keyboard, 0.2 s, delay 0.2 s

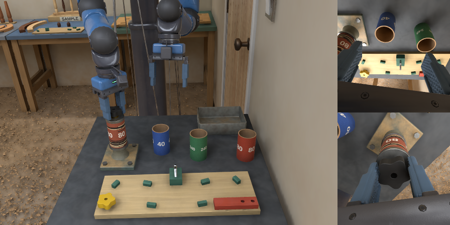R -187 462 854, 0 100 0, -71 0 -71, 44. L -17 409 942, -5 97 -24, 98 0 -22, 94. Base. Camera 640, -2 48 88, 100 4 0

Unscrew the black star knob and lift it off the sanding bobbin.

R> a1 w1 q23 x12
